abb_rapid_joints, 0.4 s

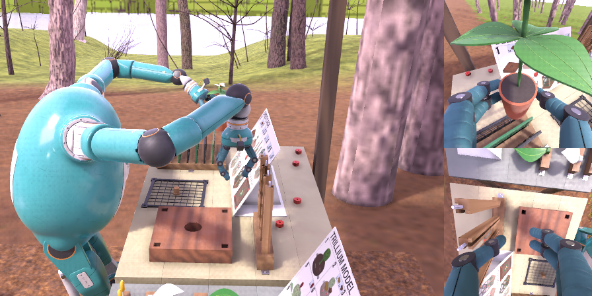R joints 94 88 -63 100 -74 102 43, 439 -364 296, 0 -1 -100, -99 11 0, 38, tips 0 -28 146, 12 27 147, -12 27 147. L joints 50 90 -40 103 -53 30 -129, 562 296 245, 61 -62 -49, -71 -71 2, 50, tips 0 34 145, 12 -34 146, -12 -33 146. Torso joints 470. Base. Camera 38 -1664 974, 24 88 -40, 97 -26 2
T_ROB_R: MoveAbsJ [94.3,88.0,-62.5,100.4,-74.3,101.9,42.9], vmax, fine, tool0;
T_ROB_R: g_MoveTo 37.8;
T_ROB_R: Set_thumb [0.0,-28.3,145.7];
T_ROB_R: Set_index [11.5,26.5,146.8];
T_ROB_R: Set_middle [-11.5,26.5,146.8];
T_ROB_L: MoveAbsJ [49.8,90.3,-40.2,102.7,-53.4,30.4,-129.3], vmax, fine, tool0;
T_ROB_L: g_MoveTo 50.1;
T_ROB_L: Set_thumb [0.0,33.6,145.3];
T_ROB_L: Set_index [11.5,-33.7,146.4];
T_ROB_L: Set_middle [-11.5,-33.4,146.5];
Set_torso [469.6];
Set_base [0.0,0.0,0.0];

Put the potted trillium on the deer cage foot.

T_ROB_R: MoveAbsJ [94.4,88.0,-62.5,100.5,-74.3,101.8,43.0], vmax, fine, tool0;
T_ROB_R: g_MoveTo 38.0;
T_ROB_R: Set_index [11.5,26.8,146.9];
T_ROB_R: Set_middle [-11.5,26.8,146.9];
T_ROB_L: MoveAbsJ [49.7,90.3,-40.1,102.6,-53.2,30.5,-129.5], vmax, fine, tool0;
T_ROB_L: g_MoveTo 35.2;
T_ROB_L: Set_thumb [0.0,10.9,139.3];
T_ROB_L: Set_index [11.5,-15.0,142.4];
T_ROB_L: Set_middle [-11.5,-14.8,142.5];
Set_base [-14.1,-44.7,3.0];
